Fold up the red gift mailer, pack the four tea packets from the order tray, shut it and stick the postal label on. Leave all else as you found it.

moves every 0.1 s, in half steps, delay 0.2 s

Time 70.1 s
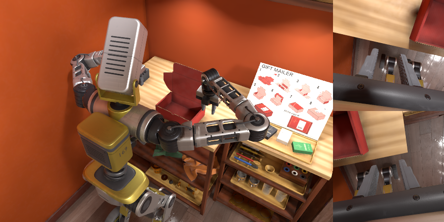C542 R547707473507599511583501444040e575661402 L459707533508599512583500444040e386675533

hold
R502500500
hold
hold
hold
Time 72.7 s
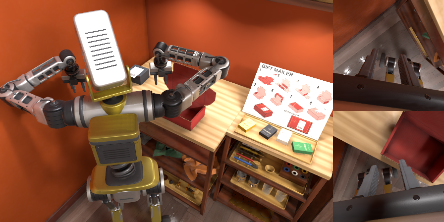C542 R486704526498599513599500515040e557657490 L381704510498599514599500515040e328671465

B500500583
B500500583
B500500582
B500500580
B500500578
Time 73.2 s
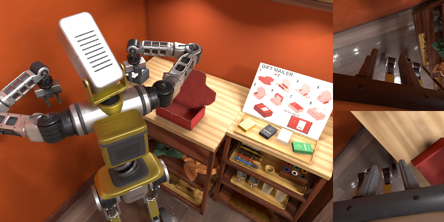C542 R451704533493599512589500546040e530657521 L356704484493599513589500546040e320671425

B500500576
B500500573
B500500569
B500500566
B500500562
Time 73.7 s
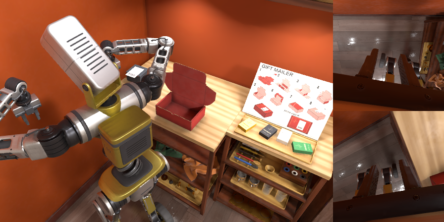C542 R418704529490599509572500570040e496657540 L342704454490599510572500570040e325671386

B500500557
B500500552
B500500548
B500500543
R502500500 L500500502 B500500537
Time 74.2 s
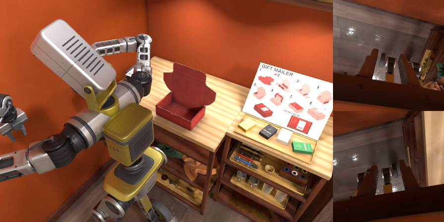C542 R395704520489599507555500584040e468657548 L337704430488599508555500584040e336671359

B500500531
B500500525
B500500519
B500500513
L500500502500502500500 B500500507
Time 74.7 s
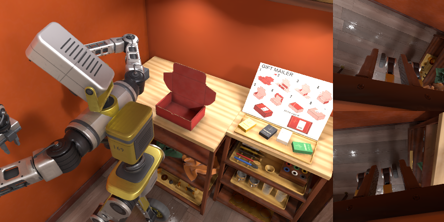C542 R384704512488599506544500590040e451657550 L337704416487599506544500590040e346671344

B499500499
L500500500500500500500 B495500489
R502500500 B490500478
R504498501 L502498500 B485500467
B480501457
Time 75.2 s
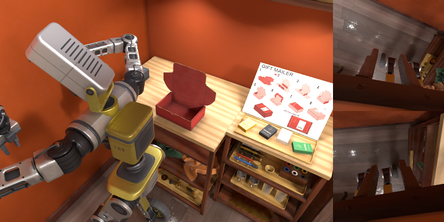C542 R385704512488599506544500590040e450657549 L338704416487599506545500589040e347671343

L502500502 B476501448
R502500500 B473502440
B470502433
R502500500 B468502428
L500498500 B466502425
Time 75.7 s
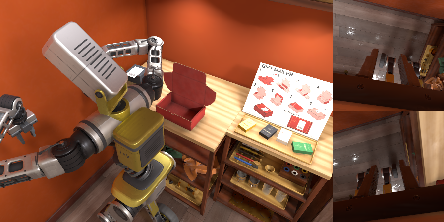C542 R415704516489599508561501580040e483657541 L350704431489599509561500579040e345671357

B466503424
B466503424
B467502426
B469502430
B472502436
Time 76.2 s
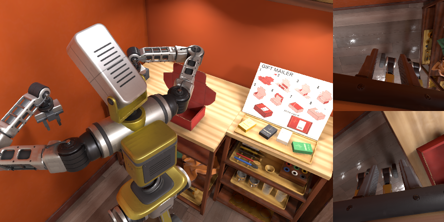C542 R460704511492599511581501559040e531657516 L372704449492599512581500558040e346671379

B475501443
B478501452
B482501461
R498500500 B487500471
R496500501 L498502500 B493500483
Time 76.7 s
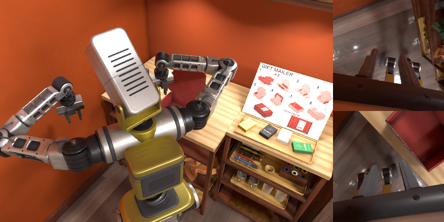C542 R492704499494599512592501540040e564657486 L393704457494599513592500539040e352671396

L498502500 B498500494
hold
hold
hold
R508502500500502500536
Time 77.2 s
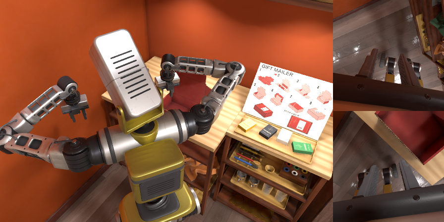C542 R497704496495599512593500535040e571657478 L396704459495599513594500535040e354671400

R543516499500514500500
R584530500498528500500
R605536498498534498500
R605536498498536498500
R603534498500536498500
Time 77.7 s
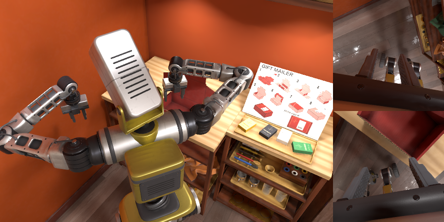C542 R509708496497599512598501522076e578660472 L397704459495599514594500535040e354671400

R603534498500534498500
R602536500500534498500
R602536500500534498500
R605536498501534496500
R605534498501534496500
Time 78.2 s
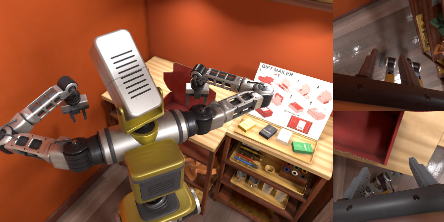C542 R535717496502599513600499492076e595665451 L397704459495599514594500535040e354671400

R602534500502536498500e519510430 Le500502500
R602534500502536498500e514510435
R602534500502534498500e510506445
R602536500502534498500e506502454
R605536498505534497500e505500456
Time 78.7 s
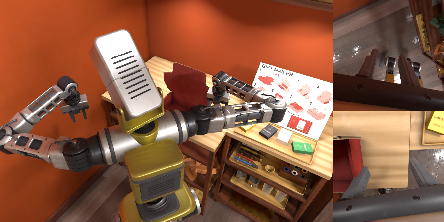C542 R564727495508599512591498459076e602668430 L397704459495599514594500535040e354671400

R604534500505534497500e503498466
R602534500505534497500e501502478
R598534499505534497500e499504484
R586528498504528499500
R568522498504522499500
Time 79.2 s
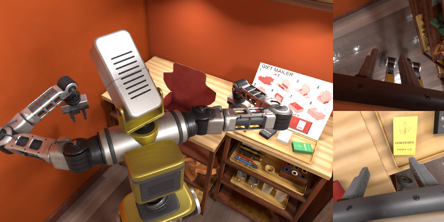C542 R596738495514598512571499429076e604668420 L397704459495599514594500535040e354672400

R545516499502516498500
R525508499502508498500
R510502500
R504500501500502500500
hold
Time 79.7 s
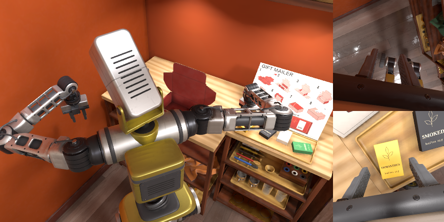C542 R609742495517598512559500419076e604668419 L397704459495599513594500535040e354671400

hold
hold
hold
R498498500
hold
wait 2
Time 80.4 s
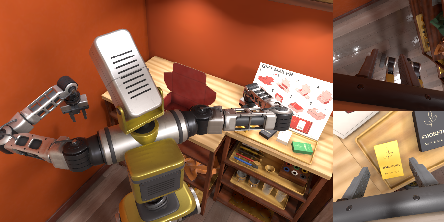C542 R609742495517598512558500419076e604668419 L397704459495599514594500535040e354671400

R509520504500500500492
R516540510
R514546511
R509540508e497510522
R503534503
R500528500
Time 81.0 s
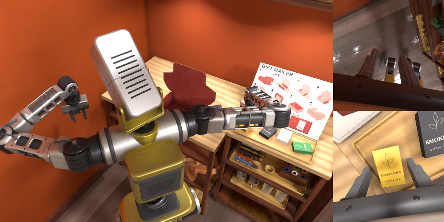C542 R612748496516598512558500419068e603668423 L397704459495599514594500535040e354671400

R500516498
R500506500
hold
hold
R500500500500500500472
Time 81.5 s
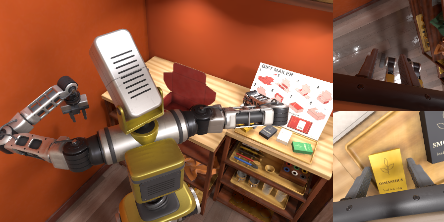C542 R613755497517598512558500419068e603669425 L397704459495599514594500535040e354671400

hold
hold
hold
hold
hold
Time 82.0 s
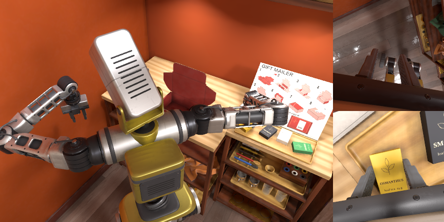C542 R612755497517598512558500419054e603669426 L397704459495599514594500535040e354671400

R498464500
R492432498
R466436495500496500500
R436458494498494500500e501500486
R416472492498494500500e501500494
R404478492500492500500e500498502
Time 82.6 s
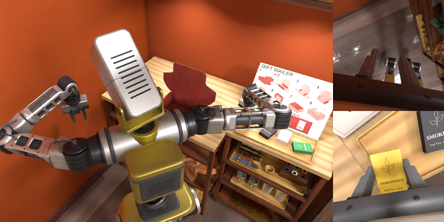C542 R607743496516598513560500420053e603668421 L397704458495599514594500535040e354671400

R400480489500492500500e498504510
R400482491500492500500
R402482491500492502500
R402482489500494502500
R400482491500494500500
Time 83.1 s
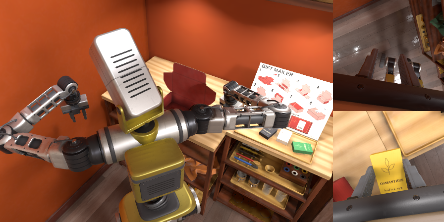C542 R580738494516598514565500424053e603668422 L397704459495599513594500535040e354671399

R401482495498492500500
R406486508498492502500
R411492522500492502500
R415496541500492500500
R418500556500492500500
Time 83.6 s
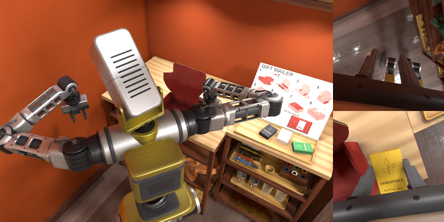C542 R554733494515598514570500429053e601667438 L397704459495599514594500535040e354671399

R421504565500492502500
R424504568502492502500
R424502568502492500500
R423502565502492500500e431494575
R423504565500490500500e428494566
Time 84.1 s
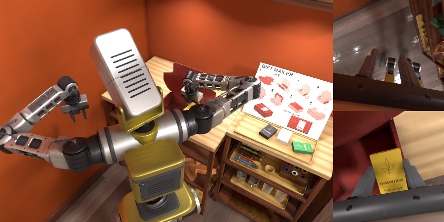C542 R532733510514598515575500434053e587666463 L397704459495599514594500535040e354671399

R426502566502490500500e427498556
R437502556502494500500e435502545
R450502544502496500500e446500531
R467502528500496500500
R482500517
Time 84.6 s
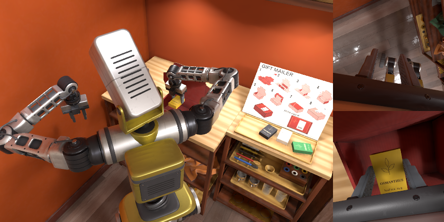C542 R512734527513598516580500440053e567666481 L397704459495599514594500535040e354671400

R492500507
hold
hold
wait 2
R502500500
hold
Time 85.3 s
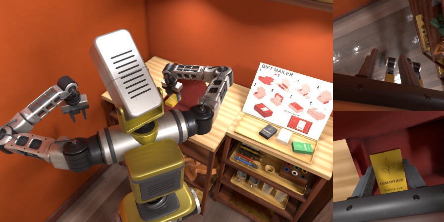C542 R509735530513598517581500441053e562666484 L397704459495599514594500535040e354671400

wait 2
R500536500
R502572500
R500586498
R500578500
R500556500
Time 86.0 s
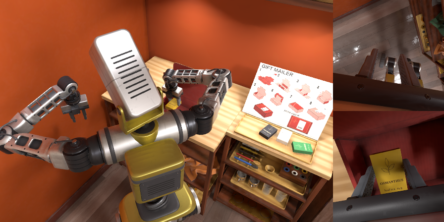C542 R509743530513598516581499441053e561669484 L397704459495599514594500535040e354671400

R500530500
R500512500
R500502500500500500515
R500500500
hold
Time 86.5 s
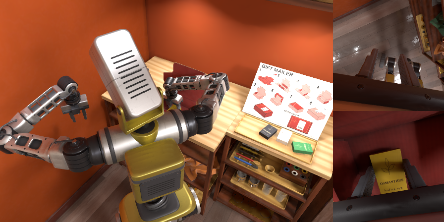C542 R509756530513598517581500441053e558675485 L397704459495599514594500535040e354671400

hold
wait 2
R500454500
R500410498500500502504
R505398495
R515412487500500500500
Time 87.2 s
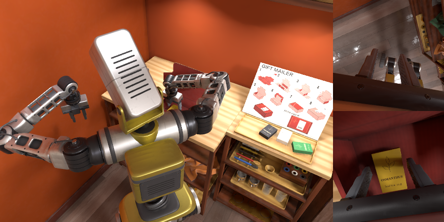C542 R509749530512598517581500441068e559673485 L397704459495599513594500535040e354671400

R540444468500502498500
R563476446500504500500
R576494434500506500500e577490445 Le500498500
R580498431498506500500
R581500429498506500500
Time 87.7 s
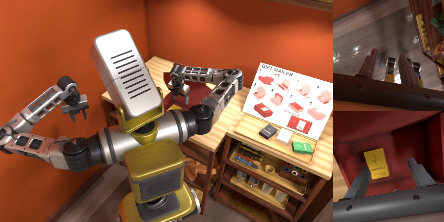C542 R519732521512598517580501439072e572666478 L397704459495599513594500535040e354671400

R581502429498506500500
R581502429498506500500
R582502432500506500500
R583502436500506498500
R586502443498506498500
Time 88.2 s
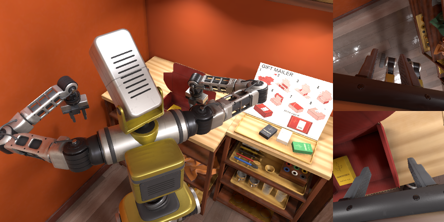C542 R541732501513598516576501435072e592666456 L397704459495599513594500535040e354671399

R593506459498506500500e531508394
R599510470e522508398
R603512479500504500500e511508410
R604512484500506500500e504506423
R605512488500506500500e502500433
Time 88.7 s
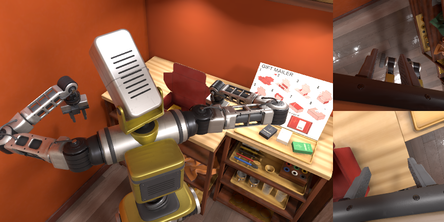C542 R567734489514598515573500432072e603668427 L397704459495599514594500535040e354671399

R605514488500506498500e497500446
R605514486500506498500e497498458
R605512488500506500500e497496467
R605512486498506500500e497504475
R603510487500506498500e498504483
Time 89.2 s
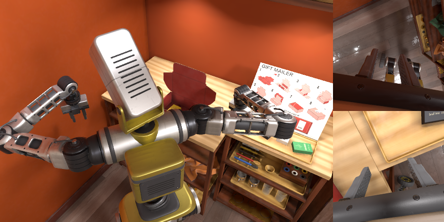C542 R596738485515598514569500428072e603668409 L397704458495599513594500535040e354671399

R603512485500506498500e498508491
R601512487
R588512488500504500500
R570510490500504500500
R546504496
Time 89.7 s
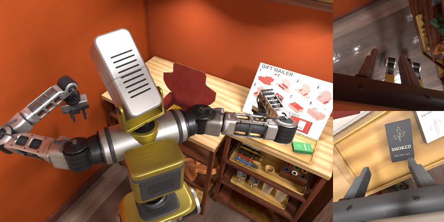C542 R625741482515598513566500424072e603670405 L397704459495599514594500535040e354671399

R525502497500502498500
hold
R502500500
hold
hold
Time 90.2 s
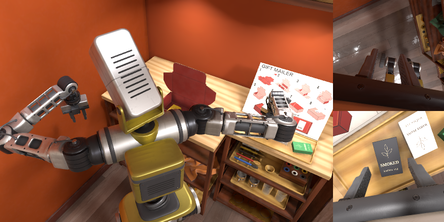C542 R633742480516598513564500423072e603670407 L397704459495599514594500535040e354671399

R500522500e500512502
R502542500
R502546500
R500540500
R500534500
R500526500
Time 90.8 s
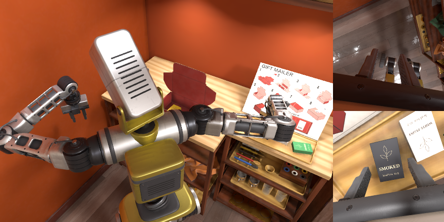C542 R634749480516598513564500423072e603672409 L397704459495599514594500535040e354671400

R500514500
R500504500
hold
R500500500500500500468
hold
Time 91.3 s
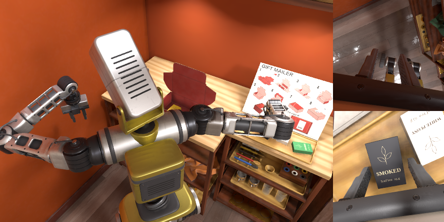C542 R634755480516598513564500423072e603672411 L397704459495599514594500535040e354671400

hold
hold
hold
hold
R498464500e499498485
R489432502e499492477
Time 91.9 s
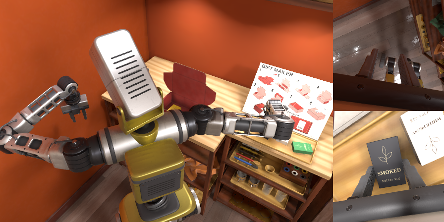C542 R634755480516598513564500423052e603672411 L397704459495599514594500535040e354671400

R459438508500498500500e498488479
R429462515500494500500e500488492
R409478521500494500500e500488498
R399484523500494500500e502492511
R395486524500492502500e502498519
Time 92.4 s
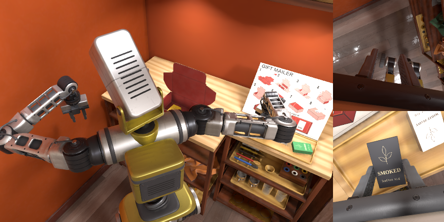C542 R625743482516598514565500424051e603670406 L397704459495599514594500535040e354671400

R397486523500492502500e502498527
R397486523500494500500e503498533
R397486523500494500500e501504541
R397486523500494502500
R396488525500494502500
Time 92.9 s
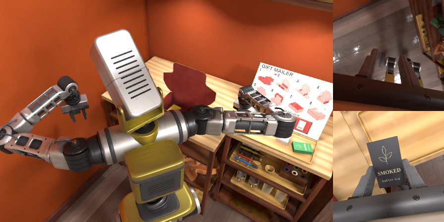C542 R597739489515598515570500429051e603669412 L397704459495599514594500535040e354671400

R395488522500492500500
R395486522500492500500
R397486523500494502500
R396488525500494502500
R398490529500492500500
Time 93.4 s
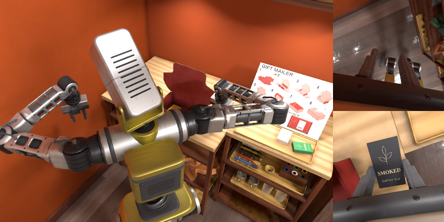C542 R568735495514598516574500433051e602668430 L397704459495599513594500535040e354671399

R402494536500492500500
R404500545500494500500
R408506548500494500500
R421508542500494502500
R439506536502494502500e455494556
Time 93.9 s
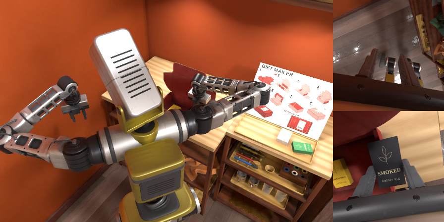C542 R540733505513598516578499438051e592666457 L397704459495599514594500535040e354671399

R462502525
R479500514
R490502506
hold
hold
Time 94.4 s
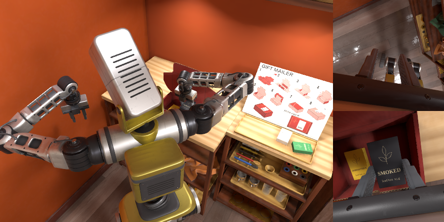C542 R526734513512598517581500441051e581666470 L397704459495599514594500535040e354671399

hold
R500536498
R502572498500498500500
R502584500
R500578500
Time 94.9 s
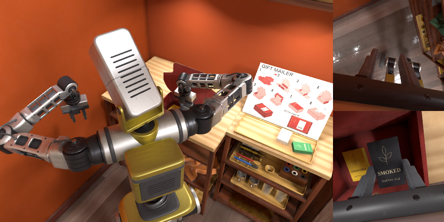C542 R525740513512598517581500441051e580667471 L397704458495599514594500535040e354671399

R500556500
R500530500
R498512500500500500500
R500504500500500500517
hold
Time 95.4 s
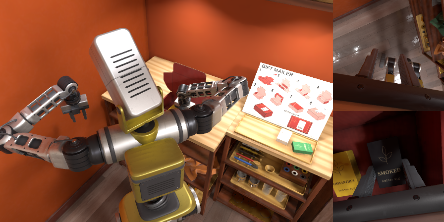C542 R525755513512598517581500442051e577672473 L397704459495599514594500535040e354671399

hold
hold
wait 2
R500452500
R502408500500500500508
R507398495e522464484
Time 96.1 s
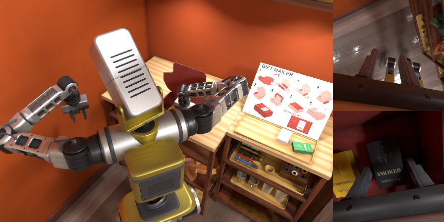C542 R525755513512598517581500442068e577672473 L397704459495599513594500535040e354671399

R517412487498504500500
R547444473498512498500
R575476457498520498500
R591494450498526498500
R595500449497526497500
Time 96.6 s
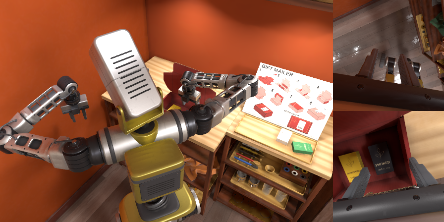C542 R533733509513598516578500437076e585666466 L396704459495599514594500535040e354671400

R598504452497524495500
R601506456499524496500
R601508458499524496500
R601508460499524496500
R602508463499524496500e519508410
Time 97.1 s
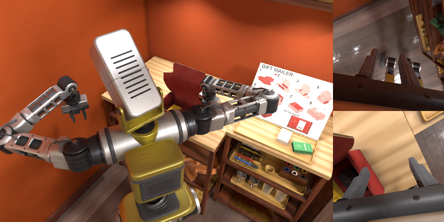C542 R560733495519598511560497420076e599667442 L397704459495599514594500535040e354671400

R603508461499522496500e512510415
R603508461501522496500e507504420
R603508461501524494500e501502431
R603508461499524494500e499500440
R602508463501522494500e496502444
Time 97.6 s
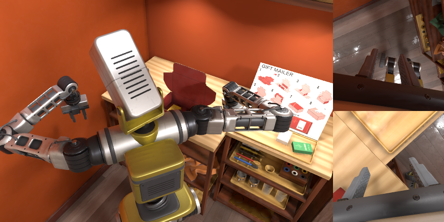C542 R588736484524597506541495409076e604669418 L397704458495599514594500535040e354671400

R602508463501522494500
R600506462501524494500
R601508460501524494500e495498468
R603508461501522494500e494504470
R603508461504522493500e496502481
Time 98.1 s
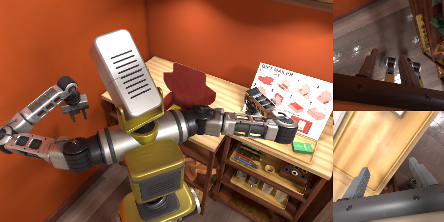C542 R614738475529596501522494403076e602669404 L397704459495599514594500535040e354671399

R602508463504522493500e497504487
R601506460502522492500e499506496
R600508462504522493500e501506504
R602508463504522493500e502508511
R598506464504522493500e504510519
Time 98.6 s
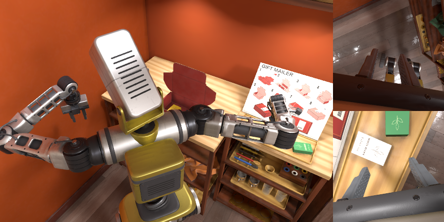C542 R645740463535594496498496400076e601670400 L397704459495599514594500535040e354671400

R584506469504518493500e502510517
R567506475504514493500e504510519
R544502485501510494500
R524500493
R511500498
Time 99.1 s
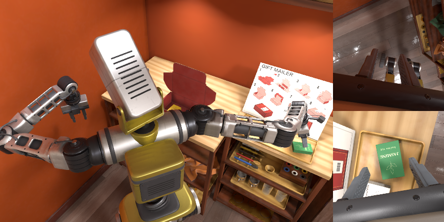C542 R668742454539592492480500402076e602673404 L397704459495599514594500535040e354671400

hold
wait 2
R500500500500502500500
R498512500500502500497
R498534500500498500500
R498544500
